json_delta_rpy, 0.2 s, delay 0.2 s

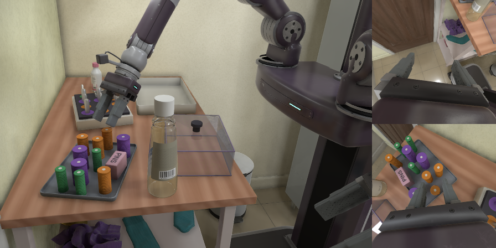R 597 -106 93, 49 41 -77, 65 -76 0, 42. L 293 402 131, 63 -27 -73, -50 -86 -11, 94. Camera 591 657 440, -25 -87 -43, -97 25 5

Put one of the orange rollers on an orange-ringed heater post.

{"right": {"position": {"x": 0.3, "y": -0.3, "z": -12.9}}}
